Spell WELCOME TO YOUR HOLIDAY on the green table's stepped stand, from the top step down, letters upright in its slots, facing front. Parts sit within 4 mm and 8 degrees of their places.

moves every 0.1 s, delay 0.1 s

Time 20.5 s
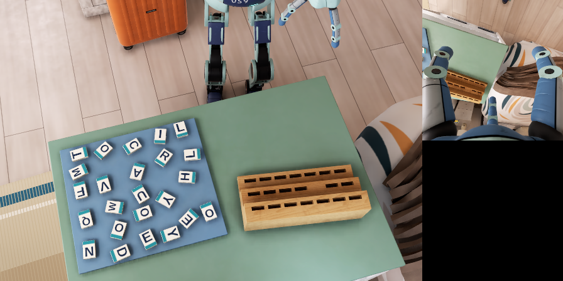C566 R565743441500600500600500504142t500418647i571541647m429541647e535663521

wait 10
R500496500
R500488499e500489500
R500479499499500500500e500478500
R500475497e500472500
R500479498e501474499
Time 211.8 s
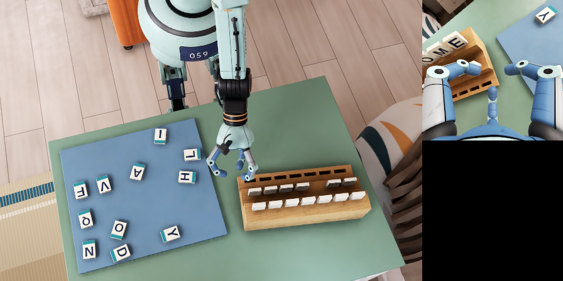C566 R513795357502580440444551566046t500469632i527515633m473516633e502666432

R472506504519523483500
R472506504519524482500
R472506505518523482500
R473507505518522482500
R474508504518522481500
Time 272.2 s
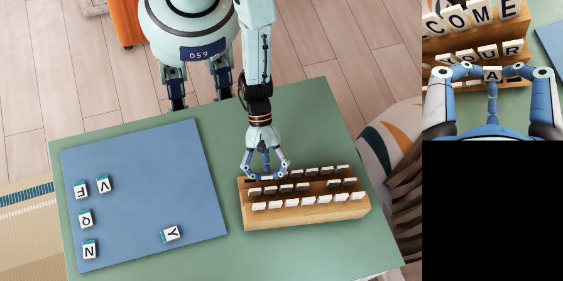C566 R537803359514567427421552532029t500474633i521513633m485509630e517677425

R500502500
R500507500
R499512500500499500500
R498511499499499500500
R497507498496499499500
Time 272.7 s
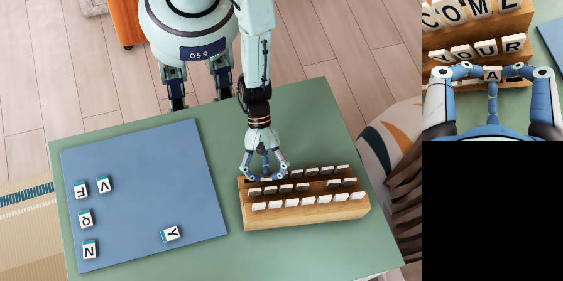C566 R537807359515566427421553531030t500474633i521513633m485509630e518680422

R497505501488499499500
R498504505482499500500
R499504509484498503500
R500504510490497505500
R500503506
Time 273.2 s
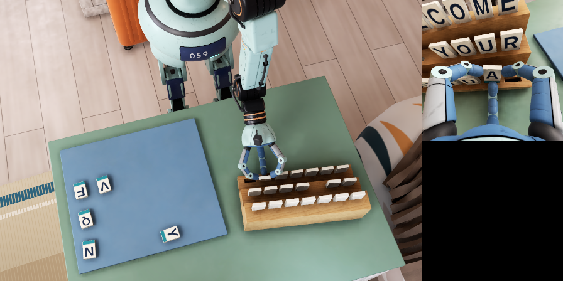C566 R536808361517548414419556516030t500474633i521513633m485509630e523691417

hold
R500500500499500500500
hold
hold
R500501504505499505500
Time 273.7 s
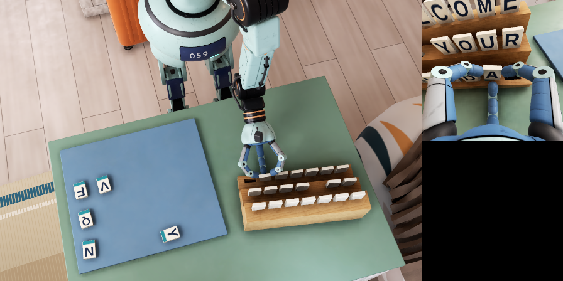C566 R536809362517547413418556514030t500474633i521513633m485509630e523692417

R501502507510497510500
R502502505510498510500
R503502501509500509500t500504498i497495497
R502502500507501506500t500501499i499498499
R501501500505500503500t500499500i501501500m499501500
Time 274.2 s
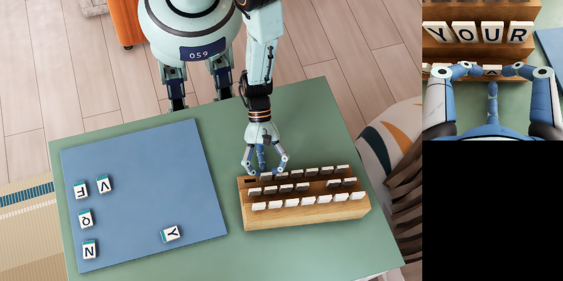C566 R537810364510562422410539520030t500473633i522512633m485509630e524685422

R501501500503500502500t500497500i502502500m497502500
R500500499t500494500i504503500m495503500
Rt500496500m491505502
Rt500497500m492504502
Rm494503502
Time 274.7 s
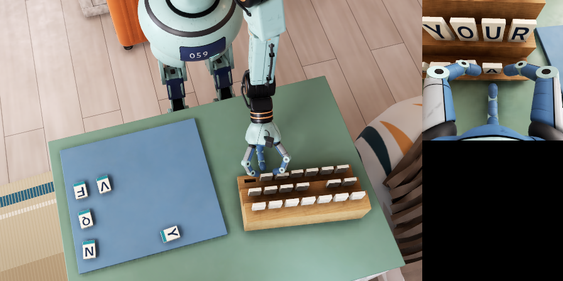C566 R537810364508564424409537521041t500470633i526515633m478513631e523684422

hold
Ri500500499m498501501
hold
R500498502
R500494505
R499487509t500501500
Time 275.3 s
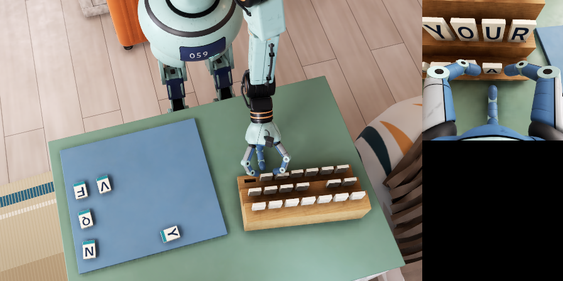C566 R537810365509564424409537521045t500469633i526515632m474515632e523683423

R499478512
R492476506503496504500t500500499i501500500m499501500
R480482491508488512500t500499500
R468488477511482518500t500499500
R460490470512478521500m499500500
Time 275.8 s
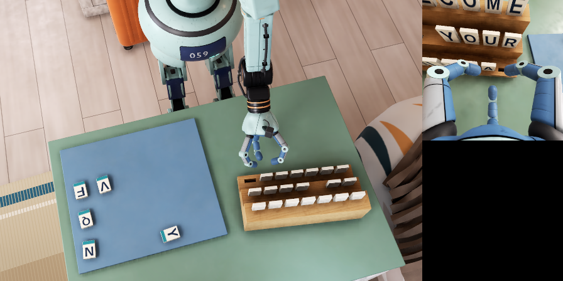C566 R531800365509571430404524512046t500469632i526515632m474515632e512671429

R455491468513475522500
R453494467513474521500
R453497466512473521500
R455500468512474521500
R457502469512474521500
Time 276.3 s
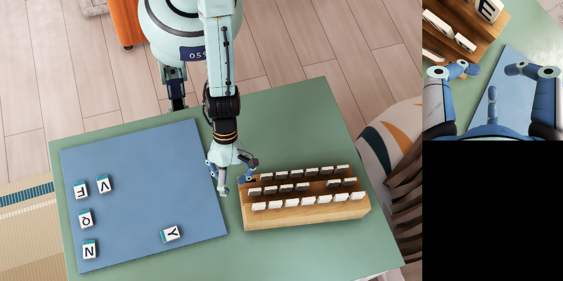C566 R507797347506587452407487465046t500469633i527515632m473515632e496671425

R458503470513474521500
R461505472513474521500
R463506473514474521500
R467508475515475519500
R470509477516475519500
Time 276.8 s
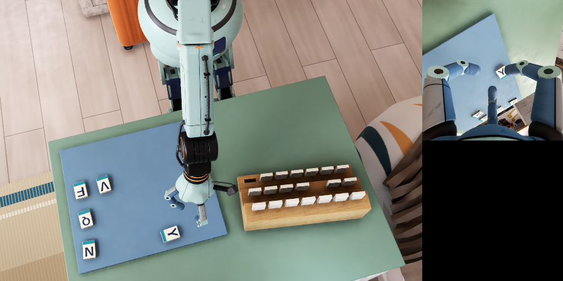C566 R485800332488596474446472421046t500469633i527515632m473515632e490685413

R474510480515476517500
R481509484513480514500
R488507490510487509500
R496503496504495504500
hold
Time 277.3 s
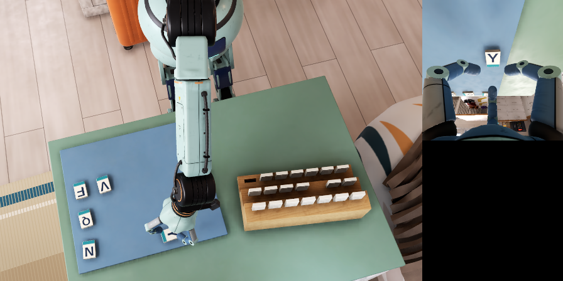C566 R473804323472595490483485403046t500469633i527515632m473515632e490700404

R500500500500500501500
hold
hold
R501510500
R502520501
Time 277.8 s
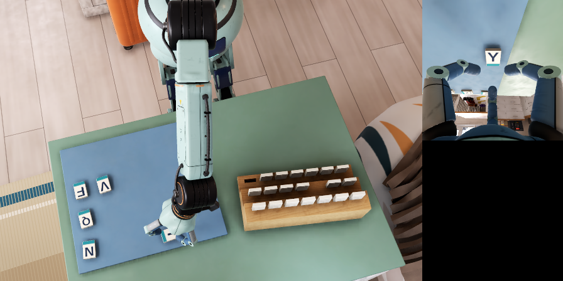C566 R473805323471595490484485403046t500469633i527515632m473515632e490701404

R502523500
R501519499
R500514500
R500509500
R500505500
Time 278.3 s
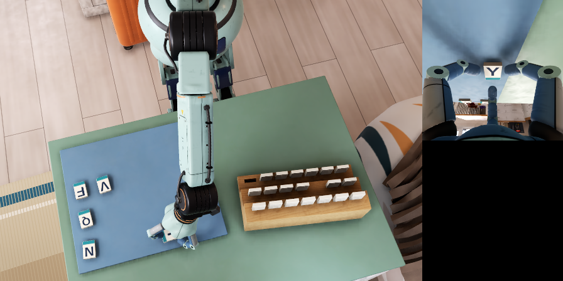C566 R474815323470595490484485403046t500469633i527515632m473515632e490707402

hold
hold
Rt500511500i491495500m510495500
hold
Rt500506500i494497500m506497500
Rt500498499i500499499m504498499
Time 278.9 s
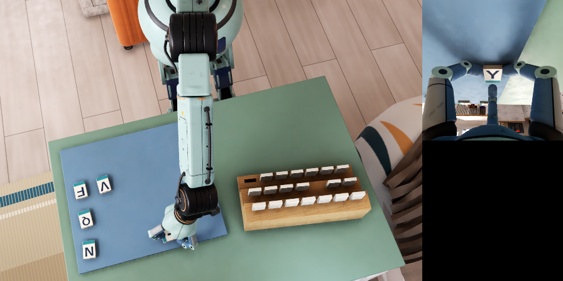C566 R474816323471595490484485403033t500475634i522514634m480512633e490707402

R500501500t500501498i497496497m501499499
Rt500504497i494495496m504497497
hold
Rt500505498i494495497m503498498
Ri495494497
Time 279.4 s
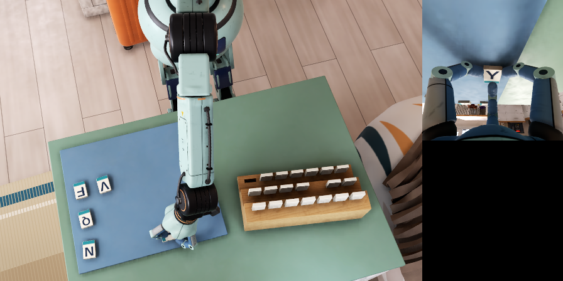C566 R474816323471595490484485403030t500474633i520514633m484509630e490707402

Rt500505498i496493497
hold
R500499500
R500495500
R500489500
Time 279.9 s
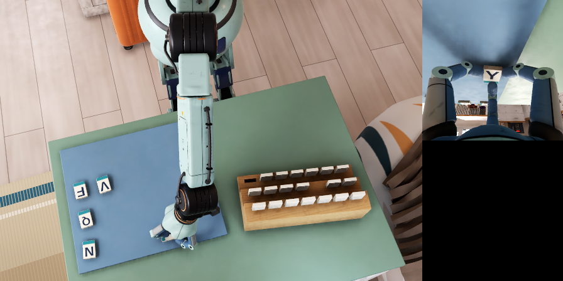C566 R474815323471595490484485403029t500474633i520514633m485508630e490706402

R500483500
R504481503496504498500
R510483508490513494500
R516485513485520490500i497492497
R521484516483524487500
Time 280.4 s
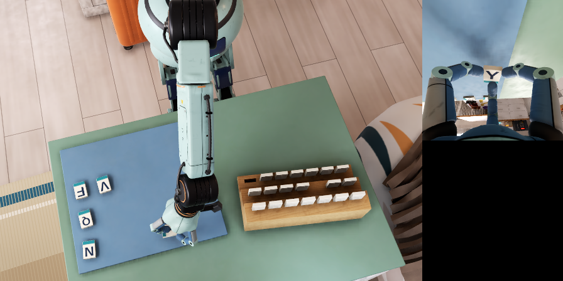C566 R477807326475595484470476408029t500474633i520514633m485508630e491694408

R525484518483525484500
R527485519484525482500
R527486520486525481500
R527488521487525480500
R529489522488525478500
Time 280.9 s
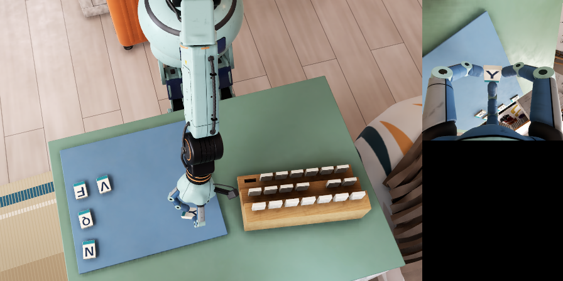C566 R491798335492593463424471443029t500474633i521514633m485508630e493676420

R531491522489524478500
R532493523489524478500
R534496523490524478500
R535498524490525478500
R534501523491524478500
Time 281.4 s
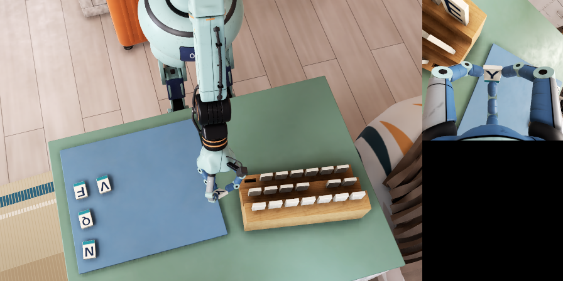C566 R508794348507583444401501489029t500474633i521513633m485508630e498668429

R533504522492524476500
R530508521492523475500
R525510518494520476500
R520511513495516479500
R512514506497511486500
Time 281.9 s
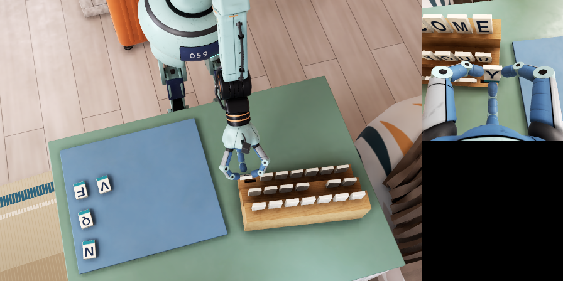C566 R524797358514569429415545527029t500474633i521513633m485508630e508671428

R506518498499505494500
R502515494
R500508497
hold
hold
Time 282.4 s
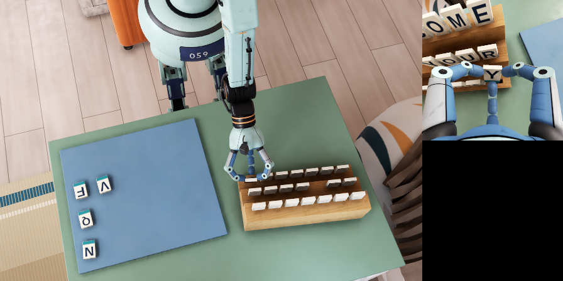C566 R527803358515567427421552532029t500474633i521513633m485508630e510677423

hold
R499506500501498500500
R499512501502497500500
R498510499500497500500
R498506498496499500500
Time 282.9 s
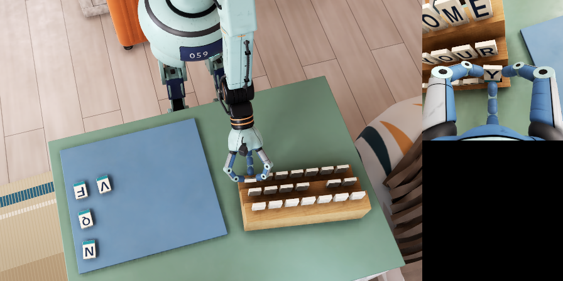C566 R526806358517568428420552531030t500474633i522513633m485508630e509679421

R498505501488500500500
R498504505481499500500
R499504508483498502500
R500504509488497505500
R500503507
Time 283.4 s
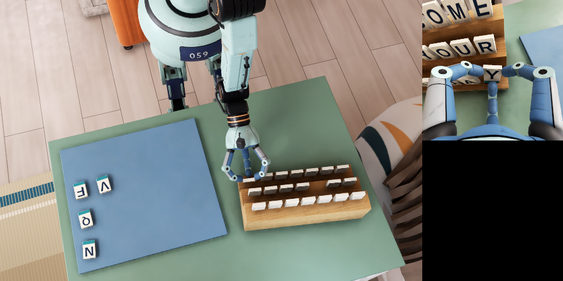C566 R525808360518550415419556516030t500474633i522513633m485508630e514691414

hold
hold
hold
R500501503505499505500
R501501506510499509500
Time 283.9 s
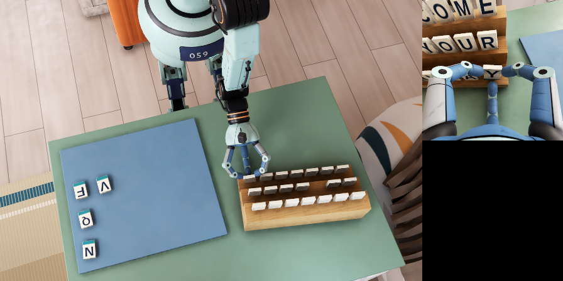C566 R525809361517548414417554513030t500474633i521513633m485508630e514690414

R502501505510500510500
R503502502509501509500t500504498i497495498
R502502500507500506500t500501499i499498499
R501501500505500503500t500499500i501501500m499501500
R500501500503500502500t500497500i503502500m497502500
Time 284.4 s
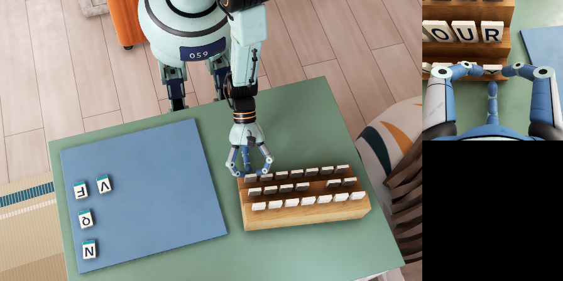C566 R526810363509563423410538520030t500473633i522513633m485508630e516683419

Rt500494500i505503500m495503500
Rt500496500i504502500m491505502
hold
Rm494504503
Rt500501500
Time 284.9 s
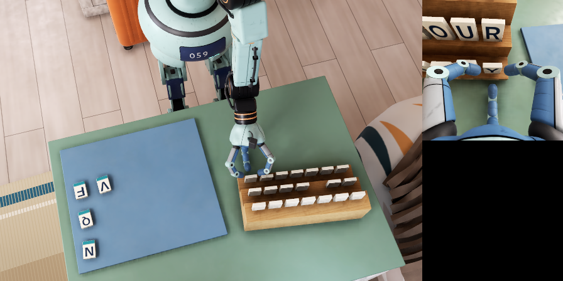C566 R526810363509564424409536521043t500469633i526515633m477513631e516683420

R500499499m498501501
R501498497497501498500
R501497496495501496500
R501498497
R500499498499500499500
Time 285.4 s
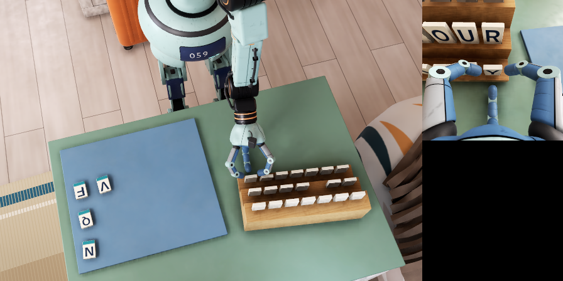C566 R526809362510561421411540520043t500471632i526515633m474515633e516684419

hold
Rt500505501i495497500m504498500
hold
Rm504498500
Rt500498500i499500500m504497500
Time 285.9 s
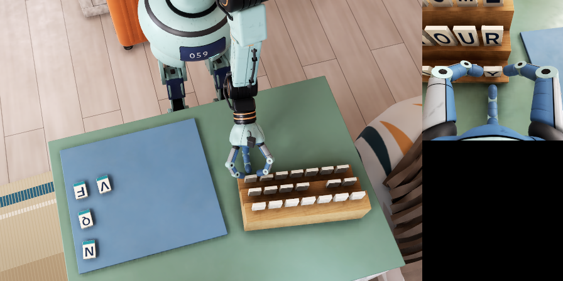C566 R527809362511560421411541519036t500475633i523514633m477513633e516684419

Rm504497500
Rt500499500i498499499m501500500
Rt500502499i495497497m502499498
Rt500504498i493496496m504498497
Ri494496497
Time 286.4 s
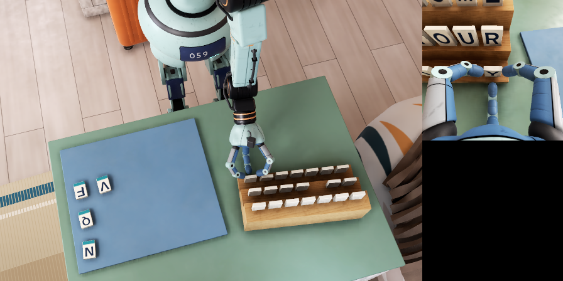C566 R526809362511560421411541519033t500474632i522514633m481511632e516684419

Rt500504498i494495497
hold
hold
R500495500
R500489500
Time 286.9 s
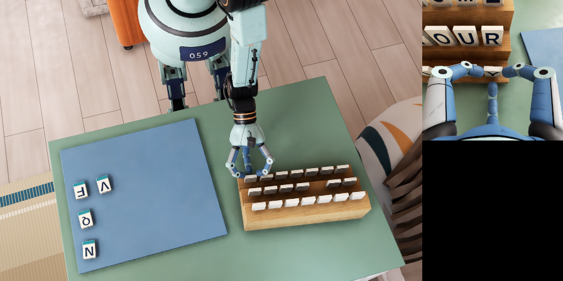C566 R527808362510561421411541519030t500475632i521515632m484509630e516683419

R500487500
R500488500
R500493500i496493497
hold
hold
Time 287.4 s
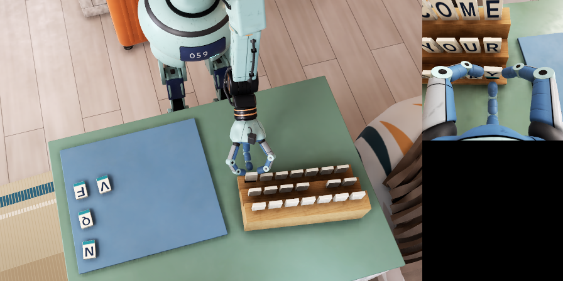C566 R526803362510561421411541520030t500474632i520514632m484509630e514679422

R501499497507500497500
R500497495515499494500t500505498i497493498
R499496495518499493500
R499496495518499493500
R499496495517500494500
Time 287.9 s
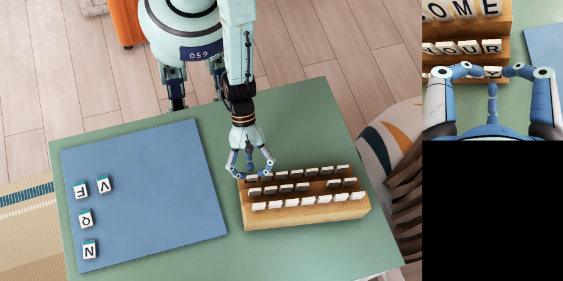C566 R527803360518576438415543529030t500474632i521514633m484509630e507672426

R499497495515500495500
R498498496512500496500
R497498498506500498500
hold
R501500500
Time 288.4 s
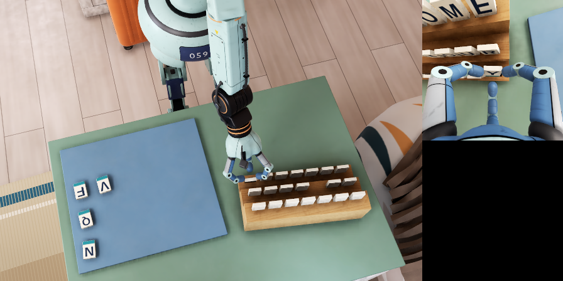C566 R526802359522585452417542536030t500475632i521514633m484509630e503670427

hold
R501503501
R501508503500501501500
R500511503499502502500
R499509500497501501500
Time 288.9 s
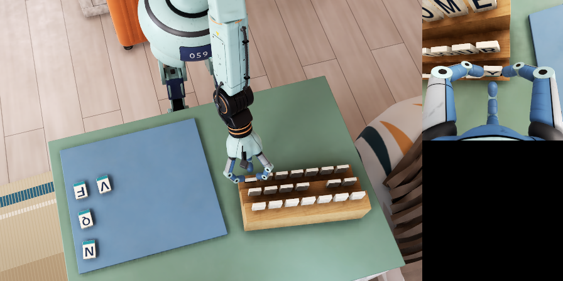C566 R526805360520585451417541537030t500475633i521514633m484509630e504672425

R498506499494500500500
R498505502488500500500
R499505506482500501500
R500506508480499503500
R500505508482499504500
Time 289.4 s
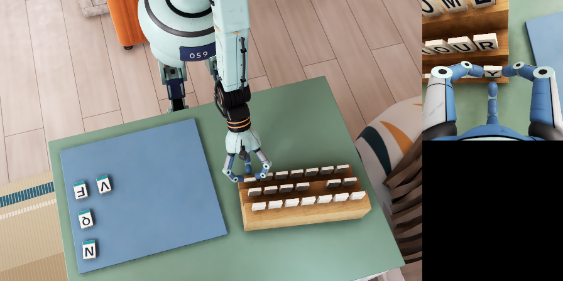C566 R526807361519570432416548526030t500474633i522513633m484509630e508678421

R500503504490500502500
hold
R500500500499500500500
hold
hold
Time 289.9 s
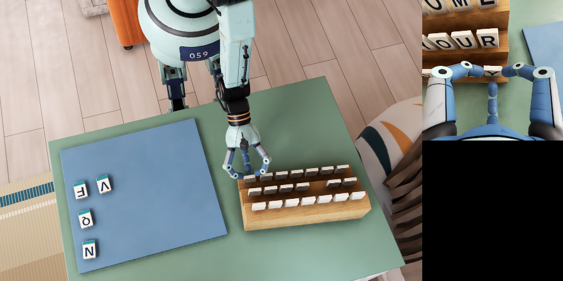C566 R526807362518564425415548521030t500474633i521514633m484509630e510681419

R501502503494500503500
R502503506489500506500
R503503504494500508500
R503503501502501509500t500504498i497495498
R502502500505501506500t500501499i499498499
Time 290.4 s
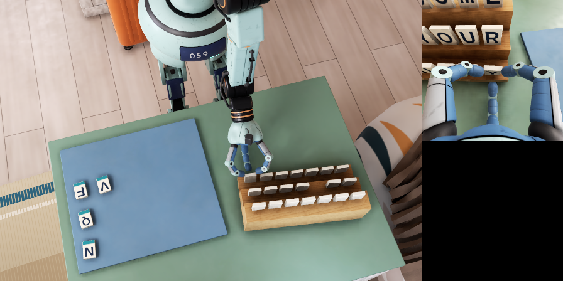C566 R526809363511560421410540518030t500474633i521514633m484509630e516684419

R502501500505500503500t500499500i501501500m499501500
R501501500503500502500t500497500i503502500m497502500
Rt500494500i505503500m495503500
Rt500496500i504502500m492504502
Ri502500499m493504502
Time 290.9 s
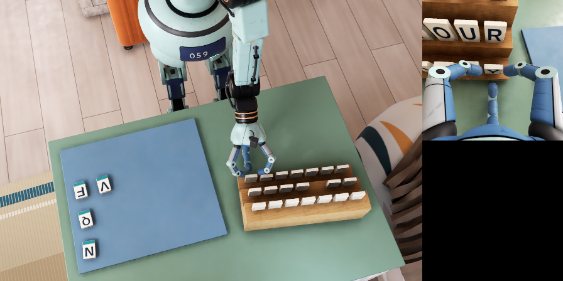C566 R527809363509564424409536520040t500470633i526516633m480512630e516683420

Rm494503502
hold
Rm498501501
hold
hold
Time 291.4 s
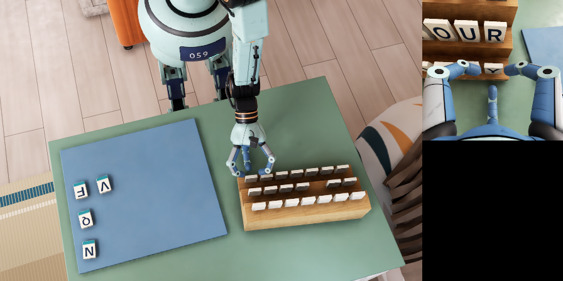C566 R527809363509564424409536520044t500469633i526515633m474515632e516683420

hold
R500499501
R499495504
R499490507
R499482511
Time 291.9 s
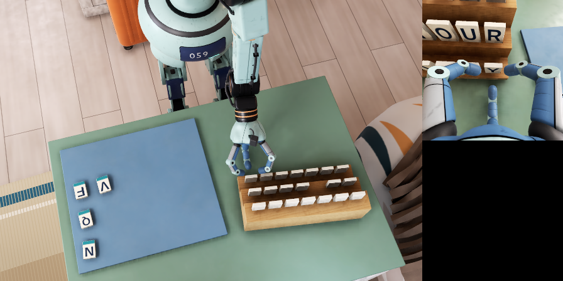C566 R526807365509564424409536520044t500470633i526515633m474515632e516680422

R501475513501500500500t500497502i506504506m494504506
R514470513503500500500t500492510i513508514m486508514
R528470512506500501500t500487513
R535469511507500501500i508504508
R536468511507500501500
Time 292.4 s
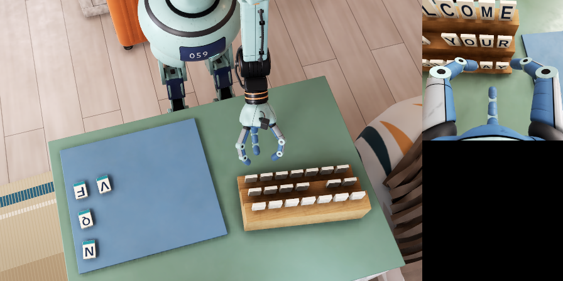C566 R536791372508569428409534522072t500458645i539523646m461523646e516665438

R534468511507500501500t500498502
R534468510507500500500t500499500
R535469511507500500500t500498500
R533471510507500500500
R520482507505500500500
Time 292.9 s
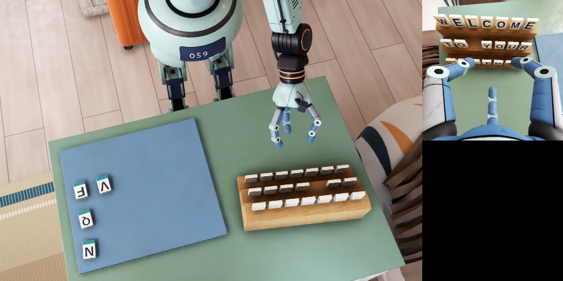C566 R555774378507578437408530526075t500455646i539523647m460523646e514655455

hold
hold
hold
hold
R500500500
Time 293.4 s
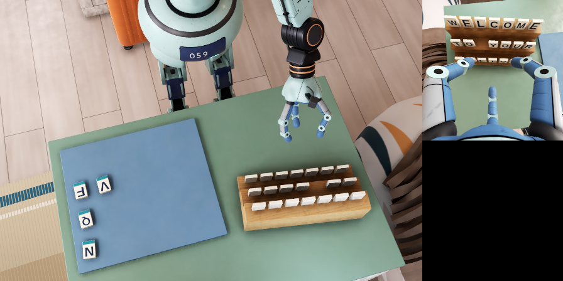C566 R556773379507579439408529527075t500455647i539523647m460523646e514655456

hold
hold
hold
hold
hold
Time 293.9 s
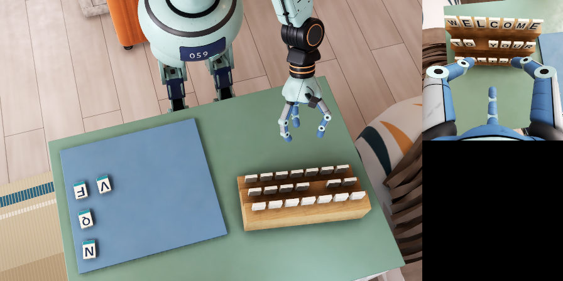C566 R557773379507579439408529527075t500455647i539523647m460523646e514655456

done
